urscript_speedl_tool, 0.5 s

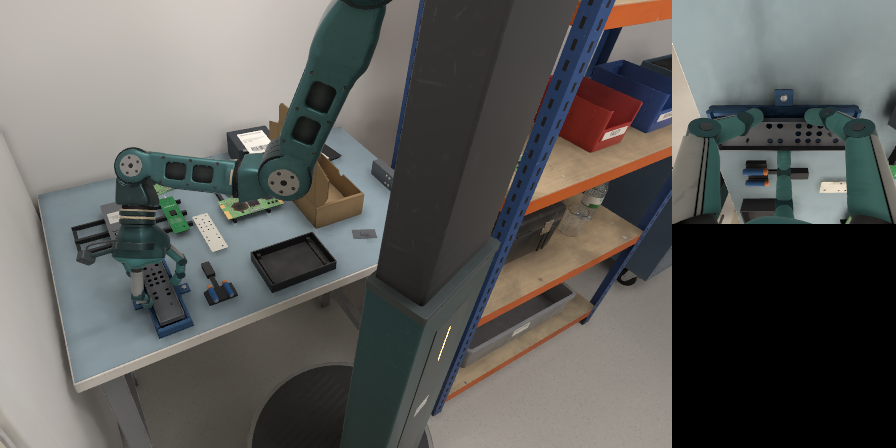R -311 698 619, 1 100 1, -2 -1 100, 60, tips 0 -37 152, 32 18 152, -35 20 153. Base. Camera 1555, 5 64 77, 100 -7 0

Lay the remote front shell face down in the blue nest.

speedl(in_tool([0.000, -0.001, 0.006, 0.00, 0.00, 0.00]), a=5)
rq_move(178)
set_thumb([0.000, -0.003, 0.001])
set_index([0.003, 0.002, 0.001])
set_middle([-0.008, 0.004, 0.004])
set_base([0.000, 0.000, 0.000])
